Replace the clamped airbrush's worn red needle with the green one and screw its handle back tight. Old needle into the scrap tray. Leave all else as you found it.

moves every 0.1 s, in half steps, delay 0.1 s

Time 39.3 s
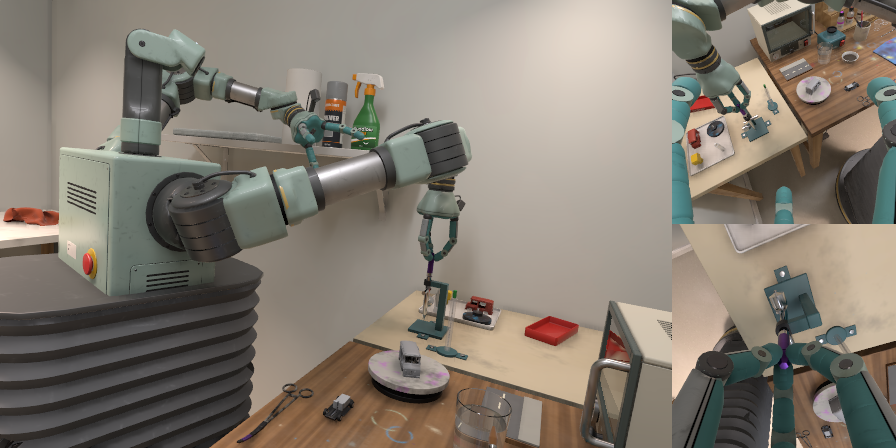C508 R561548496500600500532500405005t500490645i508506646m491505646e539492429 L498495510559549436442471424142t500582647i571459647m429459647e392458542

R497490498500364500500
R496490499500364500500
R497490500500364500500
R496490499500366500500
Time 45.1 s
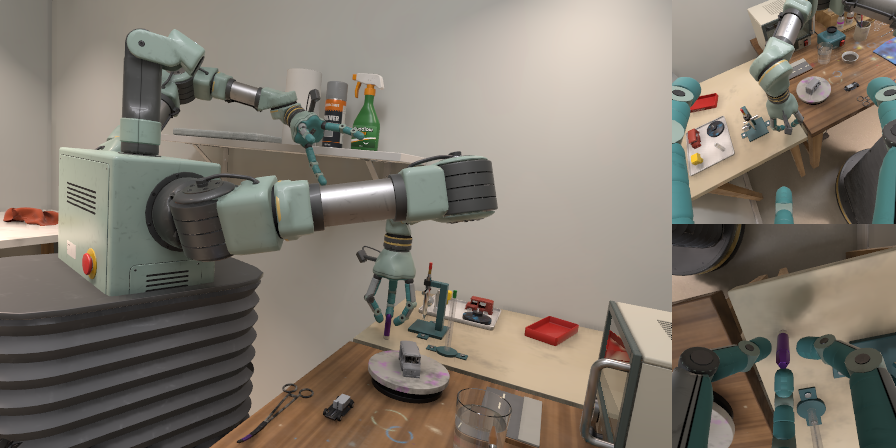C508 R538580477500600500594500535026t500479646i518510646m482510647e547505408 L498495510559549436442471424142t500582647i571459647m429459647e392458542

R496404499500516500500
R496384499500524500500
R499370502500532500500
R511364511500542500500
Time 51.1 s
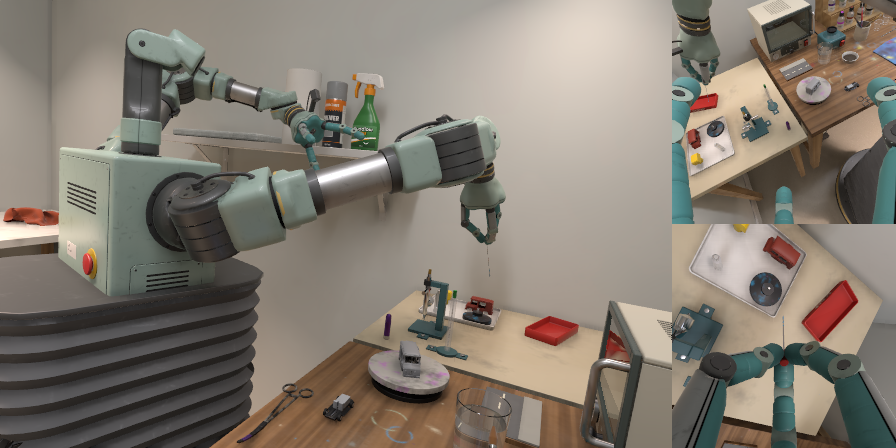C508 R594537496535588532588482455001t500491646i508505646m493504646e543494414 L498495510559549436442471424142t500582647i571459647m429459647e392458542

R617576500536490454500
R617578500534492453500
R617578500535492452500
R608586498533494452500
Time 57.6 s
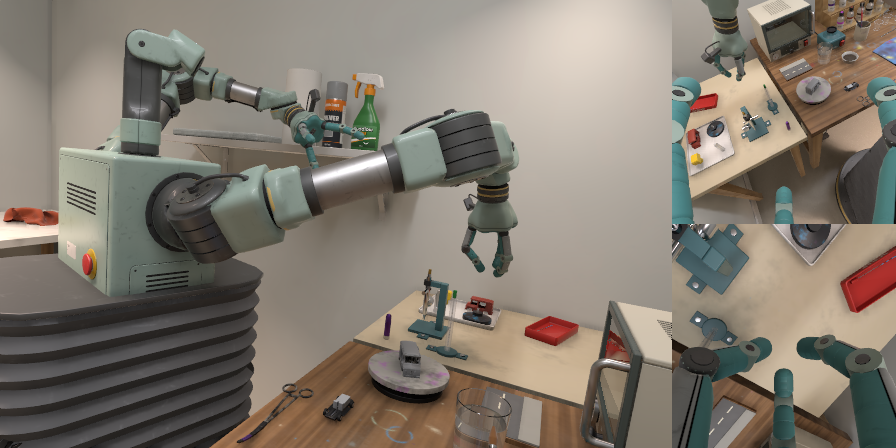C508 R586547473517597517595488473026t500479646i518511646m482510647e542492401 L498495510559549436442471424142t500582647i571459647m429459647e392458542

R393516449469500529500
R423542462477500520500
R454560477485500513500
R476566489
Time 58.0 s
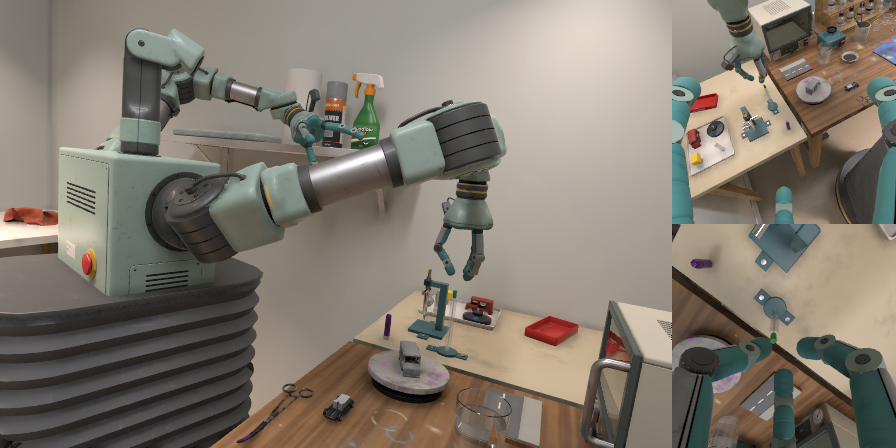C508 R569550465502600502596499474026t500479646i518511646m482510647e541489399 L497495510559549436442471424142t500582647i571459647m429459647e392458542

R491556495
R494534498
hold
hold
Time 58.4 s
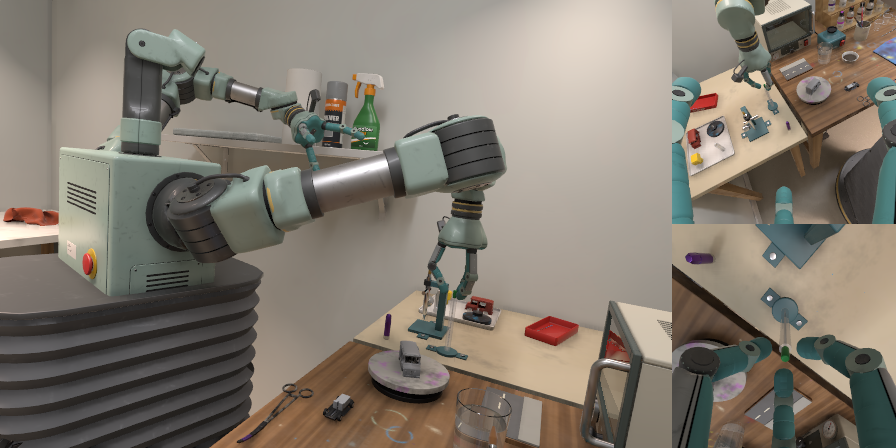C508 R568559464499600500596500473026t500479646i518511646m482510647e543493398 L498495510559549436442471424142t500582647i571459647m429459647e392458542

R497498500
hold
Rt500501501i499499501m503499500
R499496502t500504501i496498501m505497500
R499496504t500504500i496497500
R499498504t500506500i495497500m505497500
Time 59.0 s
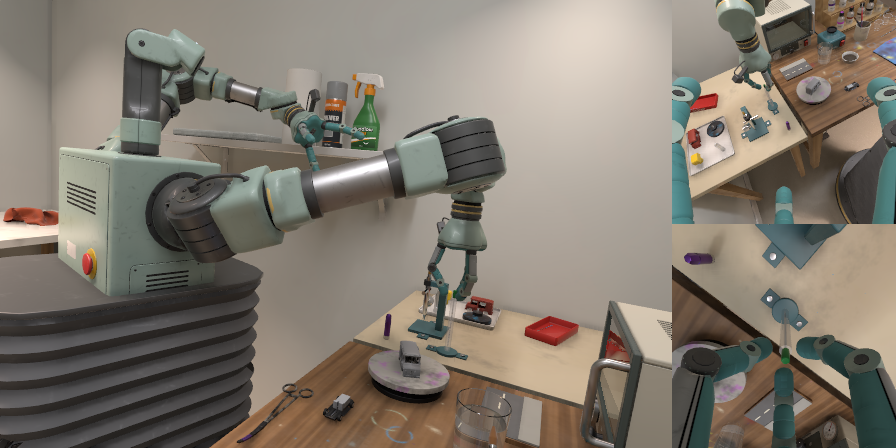C508 R568559464499600500596500473024t500480647i517510647m483510647e543494398 L498495510559549436442471424142t500582647i571459647m429459647e392458542

Rt500506500i495497500m505497500
Rt500505500i495497500m505497500
R497496500t500506500i495497500m505497500
Rt500506499i494497499m506497499
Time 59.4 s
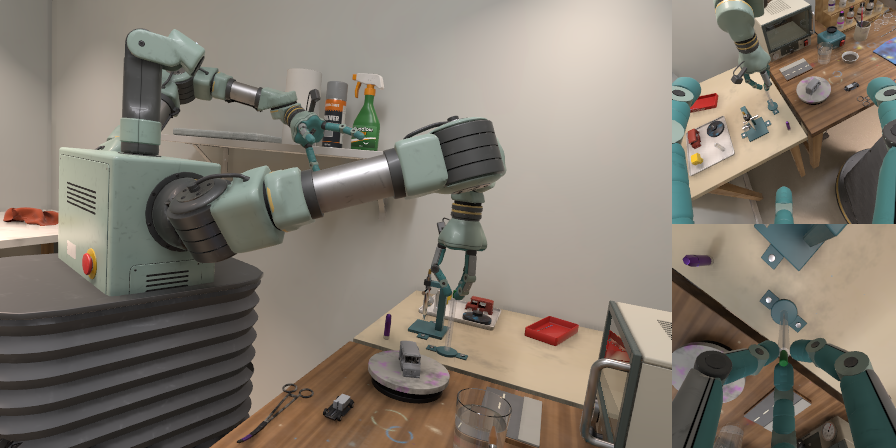C508 R568560465499600500596500473010t500487647i512507647m489506647e543494399 L498495510559549436442471424142t500582647i571459647m429459647e392458542

Rt500505500i495497500m506497500
Rt500503499i496498498m504498498
Rt500509495i488493492m513492492
Rt500516490i480488485m520488484
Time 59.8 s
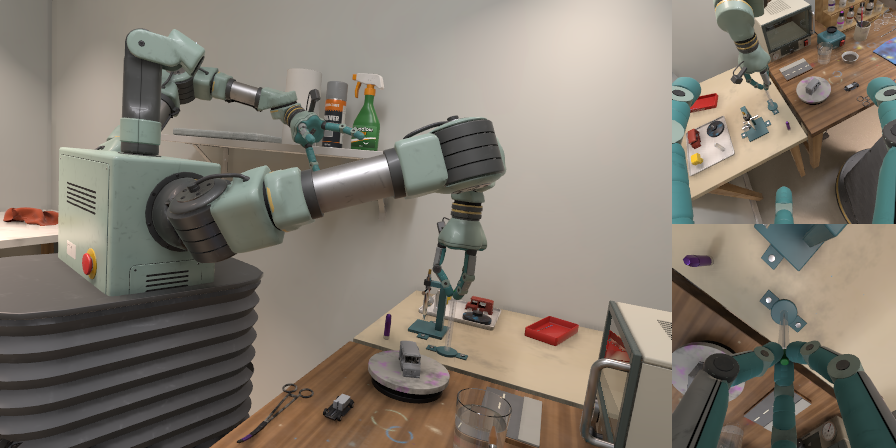C508 R568559465500600500596500473004t500490648i509506648m492505648e543494399 L498495510559549436442471424142t500582647i571459647m429459647e392458542

R497496500t500518488i477486482m523486481
R497478500i478487483m523487482
R497454500m522487483
R497426500t500517490
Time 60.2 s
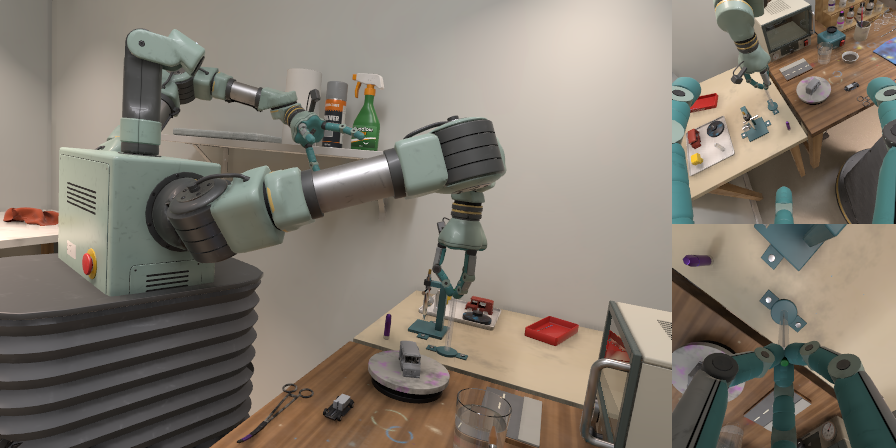C508 R568559465499600500596500473001t500492646i508505646m493504646e543494399 L498495510559549436442471424142t500582647i571459647m429459647e392458542

R496404499
R496390499
R496384499
R496382502
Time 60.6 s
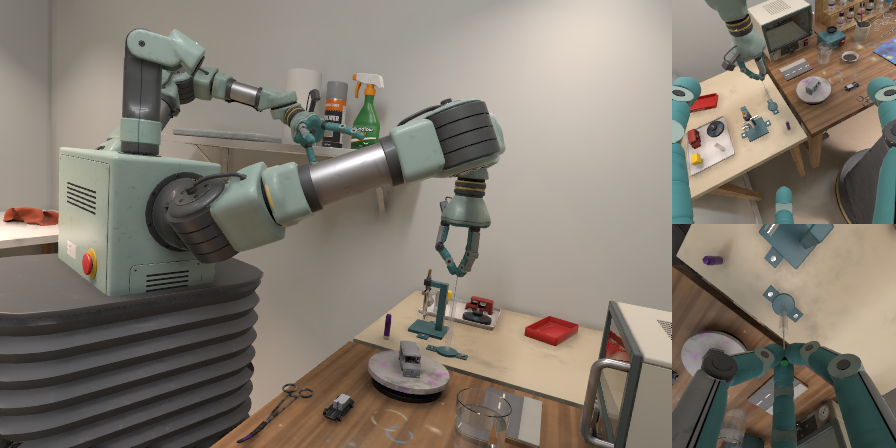C508 R568546465500600500596500473001t500492646i508505646m493504647e540487400 L498495510559549436442471424142t500582647i571459647m429459647e392458542

R495384503e475452529
R490398525e477460548
R484422553
R479452582
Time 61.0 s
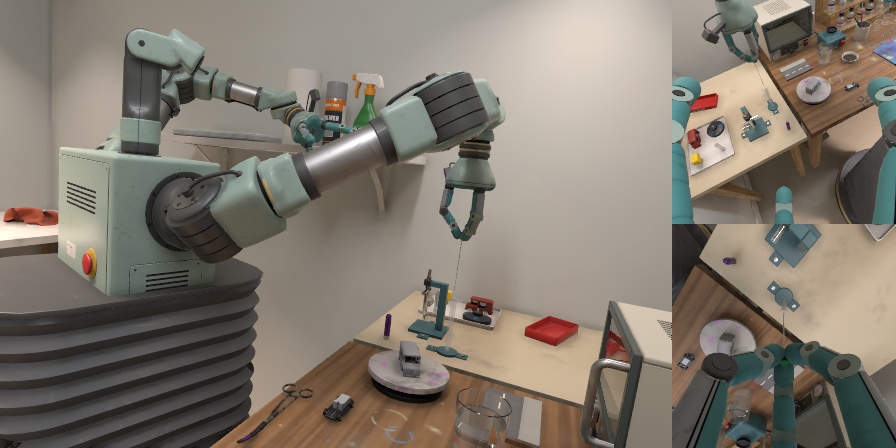C508 R568528466500600500596500473001t500492646i508505646m493504647e536479404 L498495510559549436442471424142t500582647i571459647m429459647e392458542

R474478601
R471496609
R471504609501500498500
R473504596
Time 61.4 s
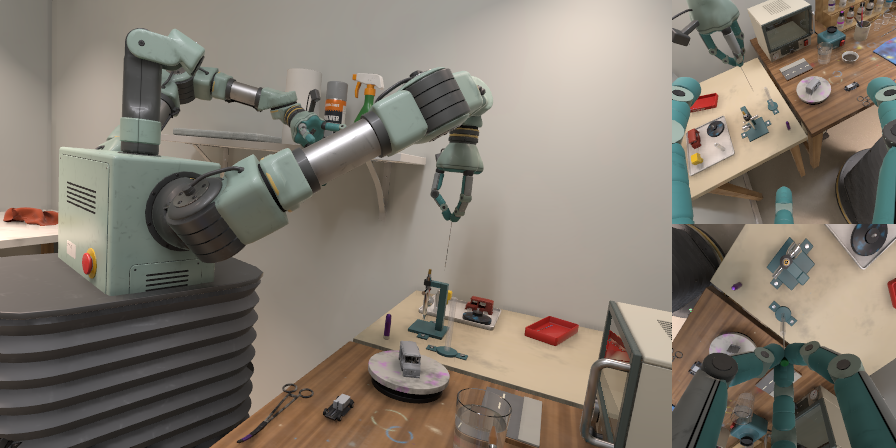C508 R565522481499600499596500473001t500492646i508505646m493504647e533476419 L498495511559549436442471424142t500582647i571459647m429459647e392458542

R478502580
R484502553
hold
hold
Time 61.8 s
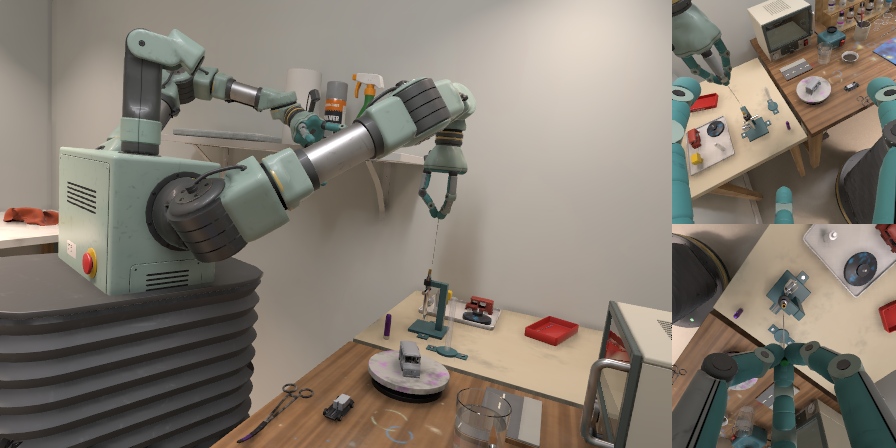C508 R562523495500600500596500473001t500492646i508505646m493504647e530477432 L497495511559549436442471424142t500582647i571459647m429459647e392458542

hold
hold
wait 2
R500498497
hold
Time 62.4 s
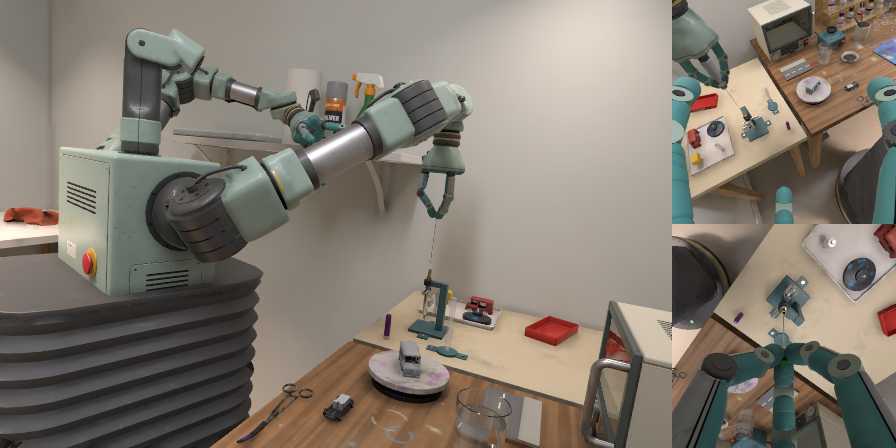C508 R561523496500600500596500473001t500492646i508505646m493504647e530477434 L497495511559549436442471424142t500582647i571459647m429459647e392458542

hold
hold
hold
R498504496
R498512496
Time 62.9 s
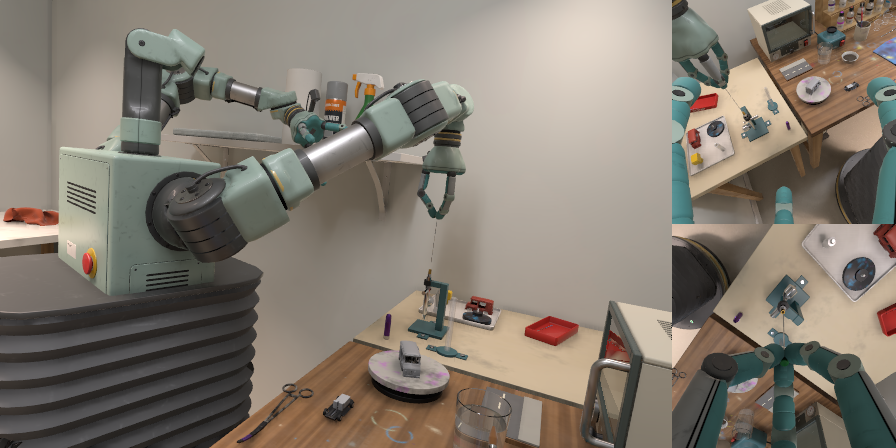C508 R562523496500600500596500473001t500492646i508505646m493504647e530477434 L497495511559549436442471424142t500582647i571459647m429459647e392458542

R498518496
R498524496
R497538498
R497554498
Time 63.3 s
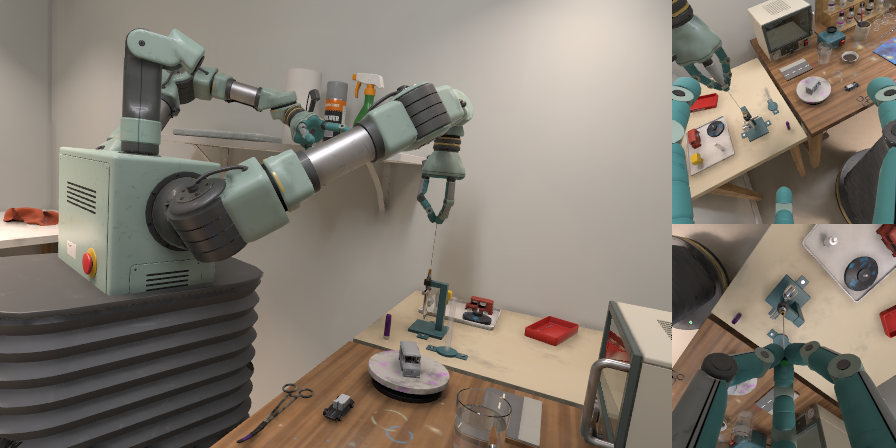C508 R562527496500600500596500473001t500492646i508505646m493504647e531478433 L497495511559549436442471424142t500582647i571459647m429459647e392458542

R496570499
R496582499
R496590499
R496588499
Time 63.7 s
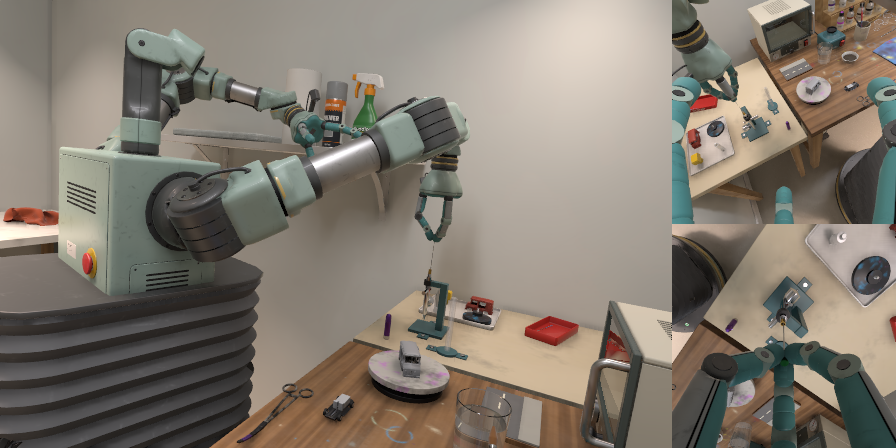C508 R562538496500600500596500473001t500492646i508505646m493504647e535484430 L497495511559549436442471424142t500582647i571459647m429459647e392458542

R496572499
R496554499
R497538498
R498530499
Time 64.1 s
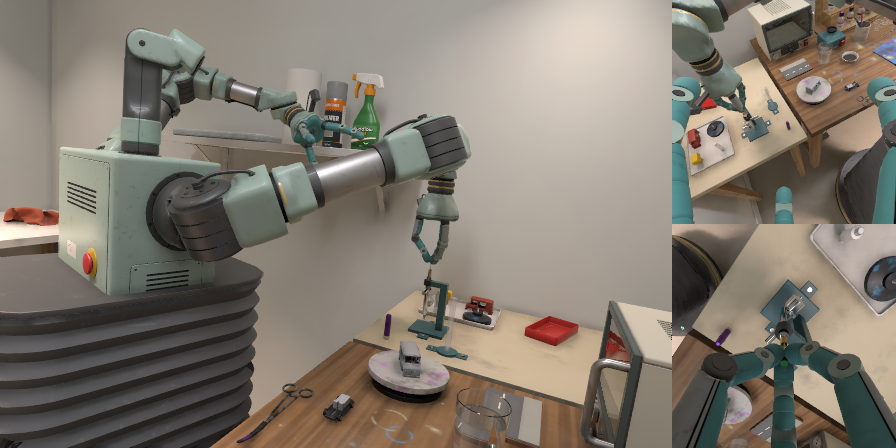C508 R562550496500600500596500473001t500492646i508505646m493504647e539490429 L498495511559549436442471424142t500582647i571459647m429459647e392458542

R498526499
R498524499
R498518499
hold
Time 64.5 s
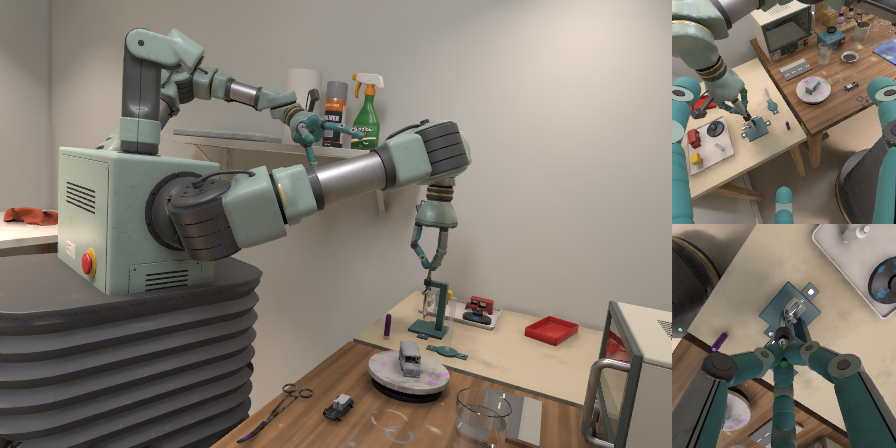C508 R561554496500600501596500473001t500492646i508504646m493504646e540493428 L497495510559549436442471424142t500582647i571459647m429459647e392458542

hold
Ri479487485
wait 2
R500510497
R500504497
R500498497
R498494499
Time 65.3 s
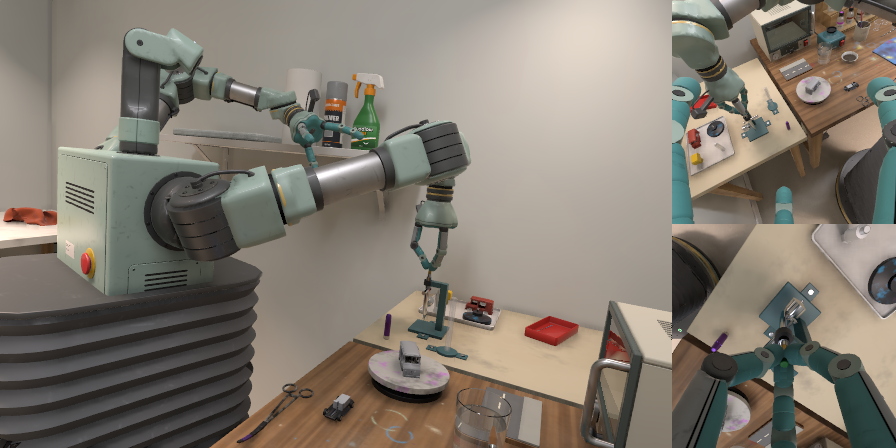C508 R561554496500600501596500473001t500492646i508504646m493504646e540493428 L497495510559549436442471424142t500582647i571459647m429459647e392458542

R498494499
hold
hold
R498496499t500513492i484490489m517490488
R498498499t500505498i494496497m506496497
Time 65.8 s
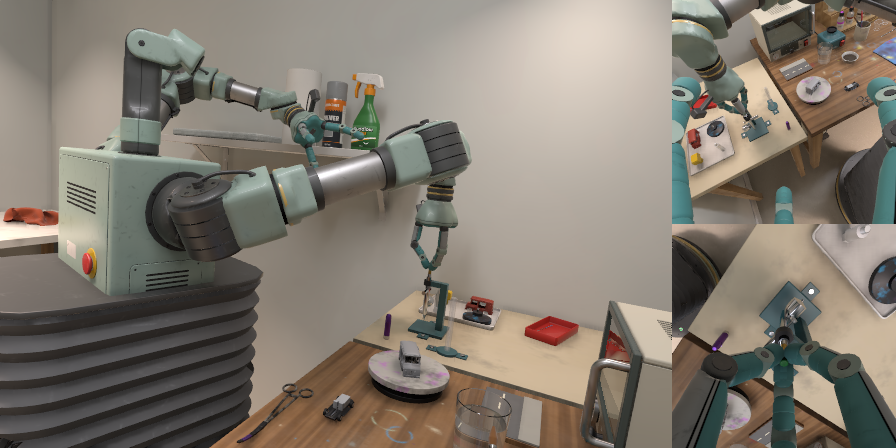C508 R562553496500600500596500473003t500490647i508504646m492504647e540492428 L497495510559549436442471424142t500582647i571459647m429459647e392458542

Rt500499500i501500500m499500500
Rt500498500i502501500m498501500
Rt500497499i503502499m498502499
R498496499t500496499i503502499m497502499
R498478499t500489500i508505500m491506500
R495456496t500491501
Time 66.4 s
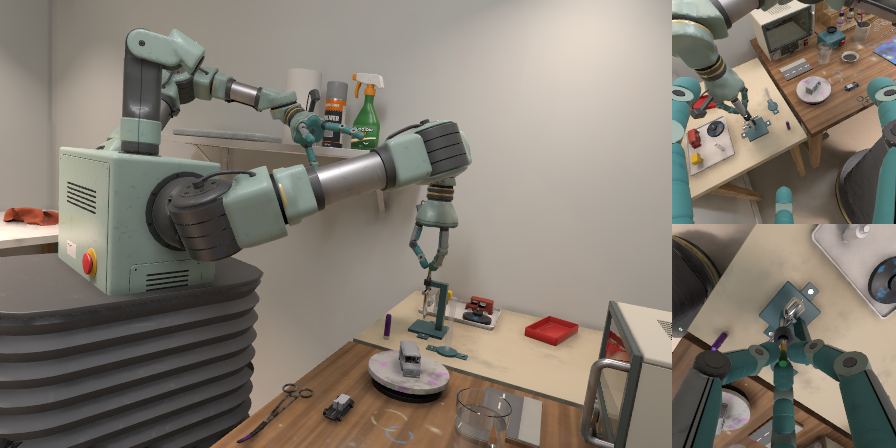C508 R562553496500600500596500473010t500486646i511506646m489506646e540492428 L498495511559549436442471424142t500582647i571459647m429459647e392458542

R481438485500492500500t500494501
R464434472500480500500t500499500
R438458449500464500500
R419490431500452500500
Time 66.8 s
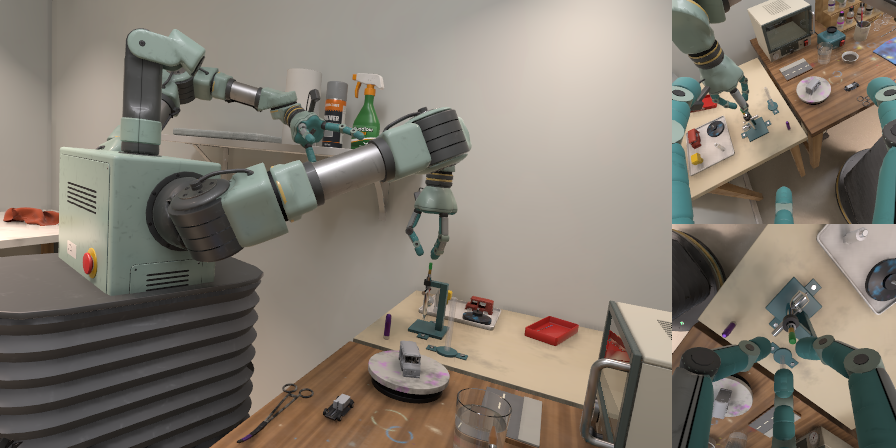C508 R559545494500600500598500479026t500479647i518510646m482510647e538488426 L497495511559549436442471424142t500582647i571459647m429459647e392458542

R408522420500444500500
R406542419500442500500
R419568431499446502500
R437592448499452502500
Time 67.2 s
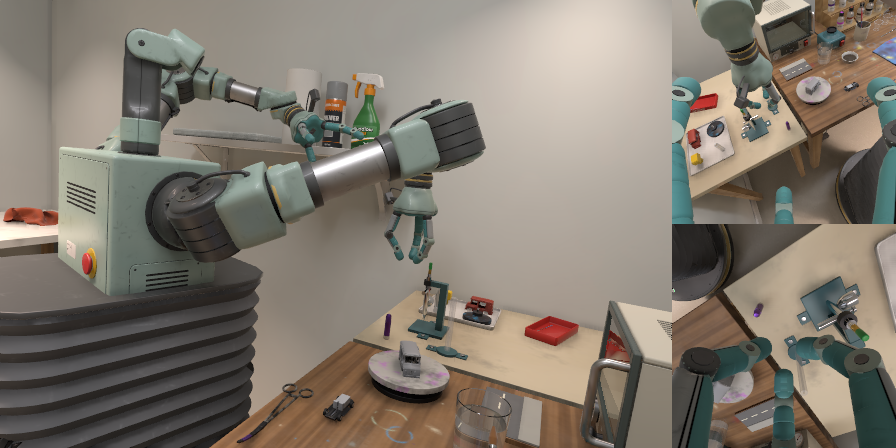C508 R544548482501600501600499510026t500479646i518510646m481511647e540487412 L497495510559549436442471424142t500582647i571459647m429459647e392458542

R459606468499462502500
R477608484499472502500
R488594493500482500500
R495576496500488500500
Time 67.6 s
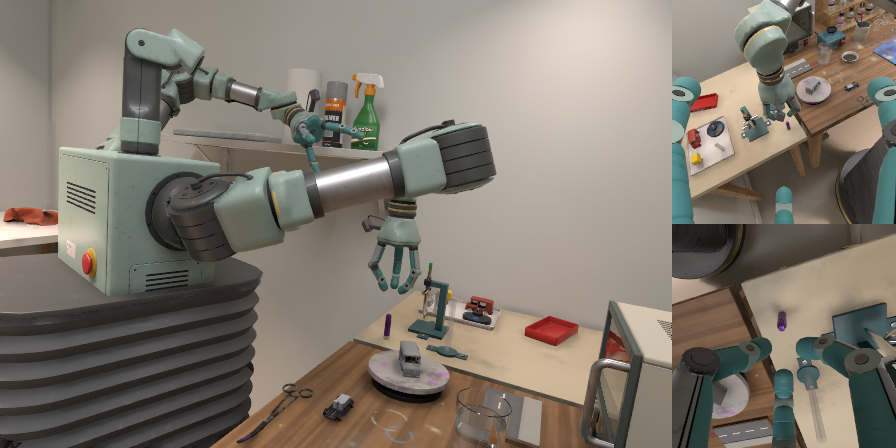C508 R538565477500600500595500530026t500479646i518510646m481511647e544495407 L498495510559549436442471424142t500582647i571459647m429459647e392458542

R497546498
hold
hold
R497500500
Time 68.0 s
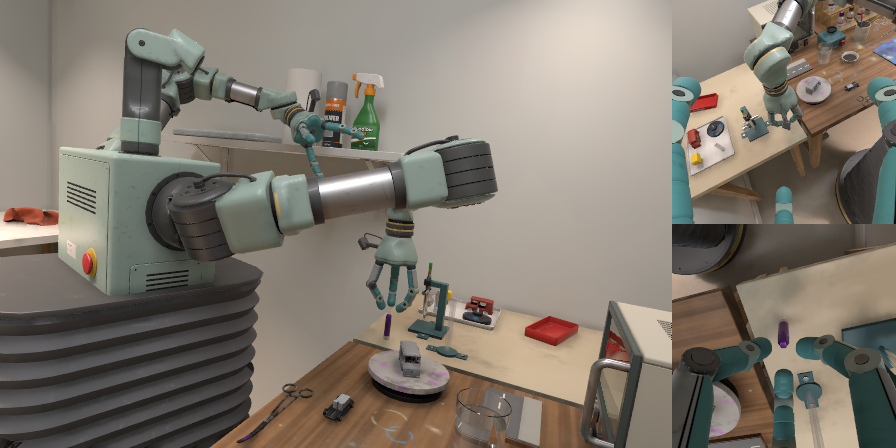C508 R538573476500600500594500534026t500479646i518510646m481511647e545500408 L498495510559549436442471424142t500582647i571459647m429459647e392458542

R497498500
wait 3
R497496500
hold
hold
R497512500
R497526500
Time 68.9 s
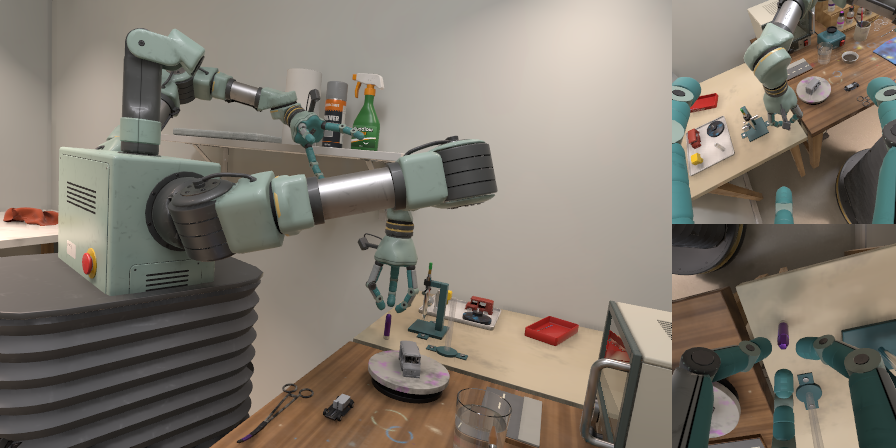C508 R538573476500600500594500534026t500479646i518510646m481511647e545500408 L498495510559549436442471424142t500582647i571459647m429459647e392458542

R496538499
R496540499
R498528499
R498514499
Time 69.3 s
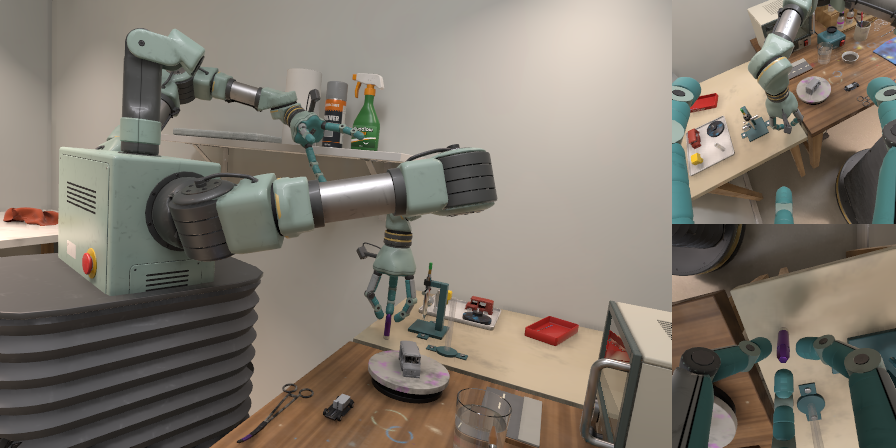C508 R537579477500600500594500534026t500479646i518510646m481511647e546503409 L498495510559549436442471424142t500582647i571459647m429459647e392458542

hold
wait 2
Rt500505500i496498500m504498500
hold
Ri496498500m504498500
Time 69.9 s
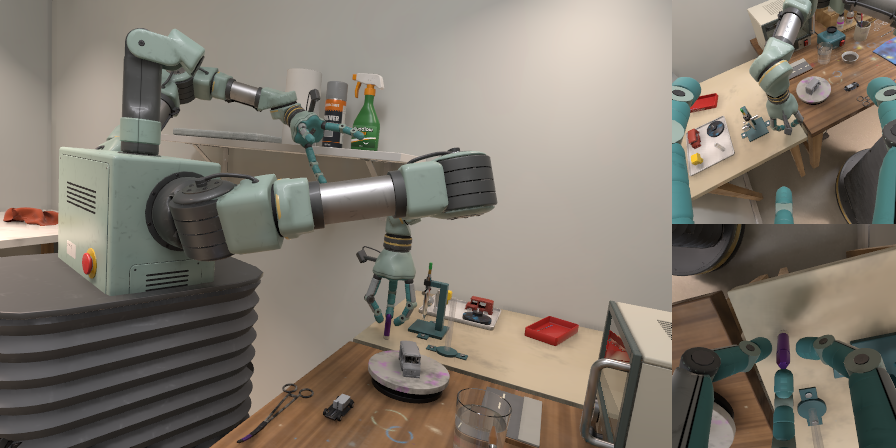C508 R538580476500600500594500534025t500480646i517510646m482510647e546504409 L497495510559549436442471424142t500582647i571459647m429459647e392458542

Rt500505500i496498500m505497500
R496498499t500504500i496498500
Rt500505500i496498500m504497500
Rt500505500i496497500m505497500
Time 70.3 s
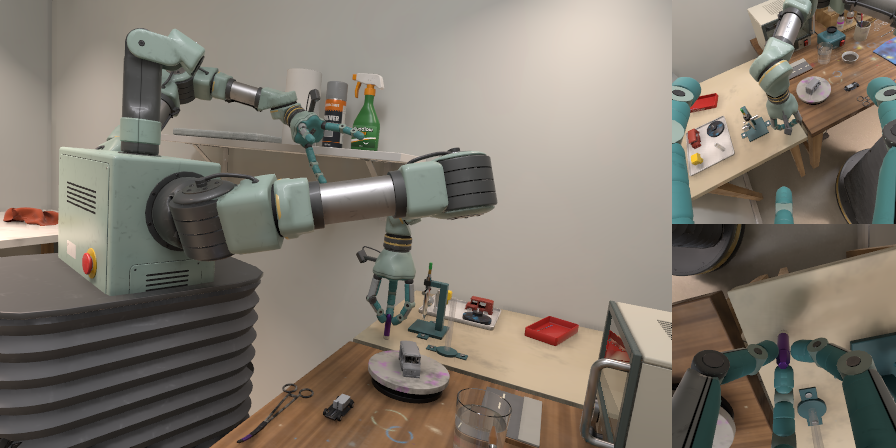C508 R538580476500600500594500534013t500486646i513508647m487507647e546504409 L498495510559549436442471424142t500582647i571459647m429459647e392458542

Rt500505500i496497500m505497500
Rt500503499i496498498m504498498
Rt500509494i487493491m513493491
Rt500516489i479488484m521488484
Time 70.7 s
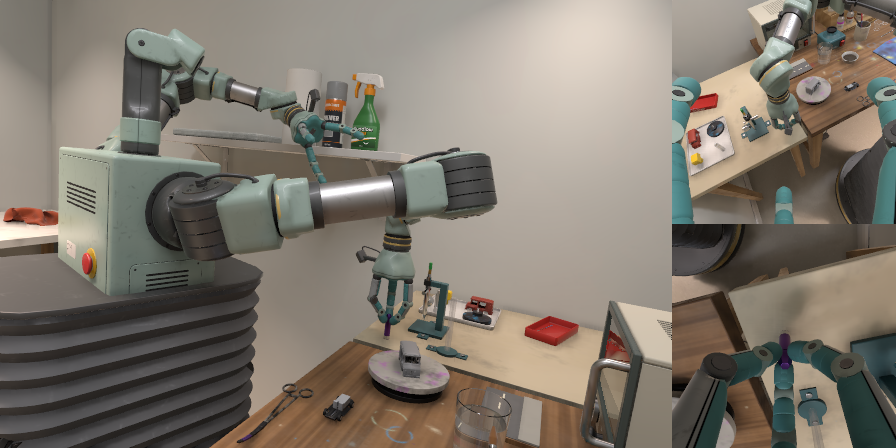C508 R537580476500600500594500534007t500489647i511506648m489506648e546504409 L497495510559549436442471424142t500582647i571459647m429459647e392458542

Rt500518488i477487482m523486482
Ri478487484m522487483
Rt500517490m522487484
hold
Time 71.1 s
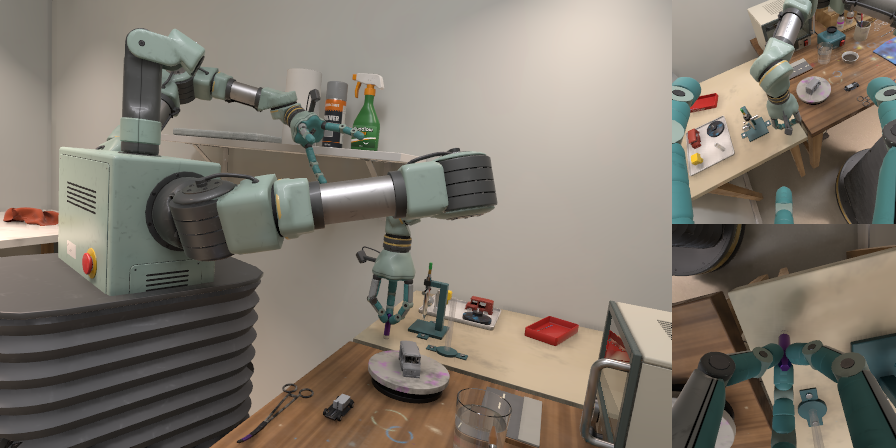C508 R537581476500600500594500534005t500491645i509505646m490505646e546504409 L498495510559549436442471424142t500582647i571459647m429459647e392458542

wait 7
R498490499
R498476499
R498454499500502500500
R497432500500506500500
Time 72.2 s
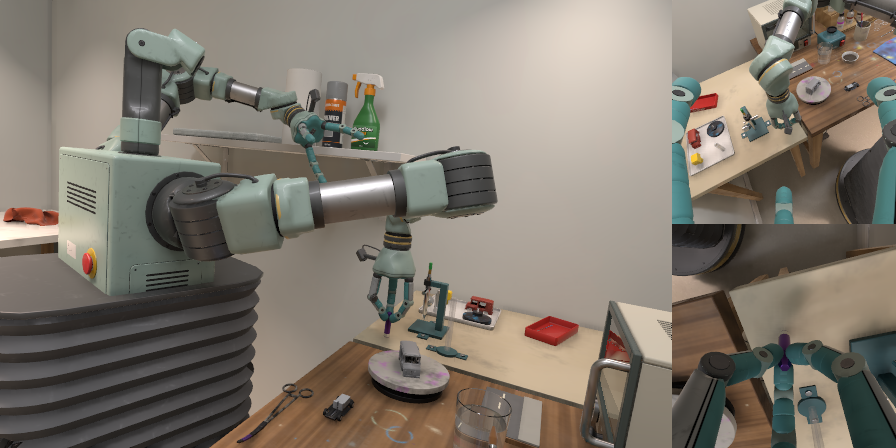C508 R537579476500600500594500534005t500491645i509505646m490505646e546504409 L498495510559549436442471424142t500582647i571459647m429459647e392458542

R497408500500508500500
R497386500500510500500
R497368500500512500500
R497360500500514500500
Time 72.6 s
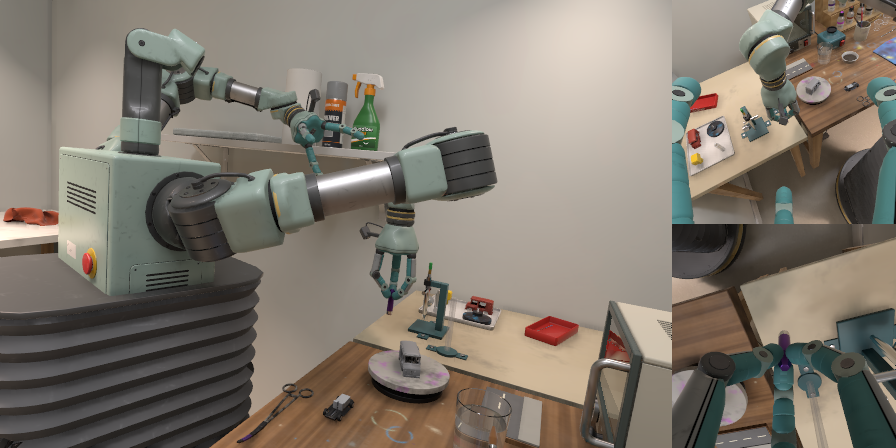C508 R538564477500600500596500530005t500491645i509505646m490505646e544497407 L498495510559549436442471424142t500582647i571459647m429459647e392458542

R503360505500516500500
R519366518500518500500
R544390537500522500500
R568426559500524500500
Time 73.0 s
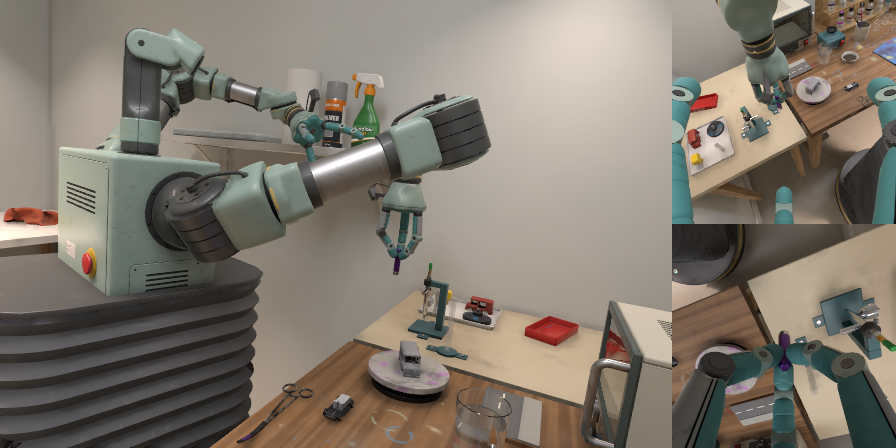C508 R539542478500600500598500521005t500491645i509505646m490505646e540486407 L497495510559549436442471424142t500582647i571459647m429459647e392458542

R586462575500526500500
R595486582500526500500
R587500573500524497500
R568510559500518497500
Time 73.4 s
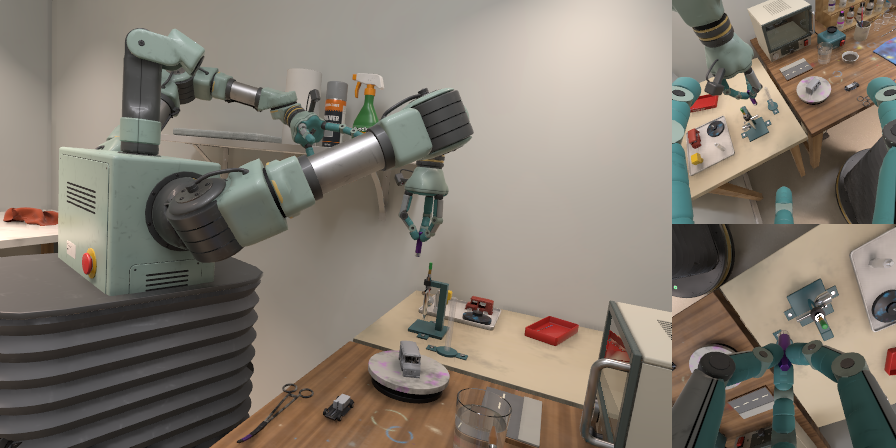C508 R554536490499600500600501506005t500491645i509505646m490505646e537482419 L498495511559549436442471424142t500582647i571459647m429459647e392458542

R543512536500512497500
R522510517501506498500
hold
hold
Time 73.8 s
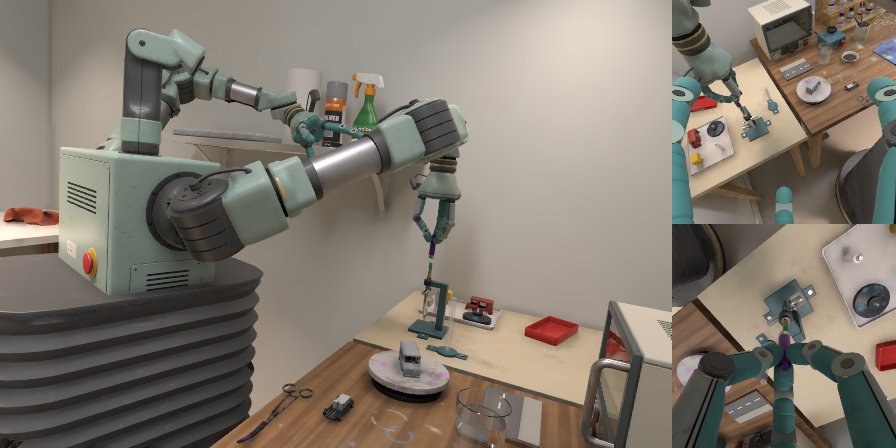C508 R561538496500600500600500500005t500491645i509505646m490505646e536484430 L497495511559549436442471424142t500582647i571459647m429459647e392458542

hold
hold
R497504500
R498512499
R497520498
